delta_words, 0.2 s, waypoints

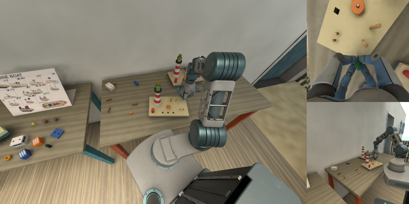R 242 668 535, 0 100 0, 26 0 97, 18, tips 0 -16 157, 18 0 157, 0 21 157, -20 0 157. Base. Head -35 54. Camera 753, 0 81 58, 100 0 0

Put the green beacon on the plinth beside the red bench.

R left 1 down 4 near 2 close 15t500511495i489501494m501483491r514501493 B500500500
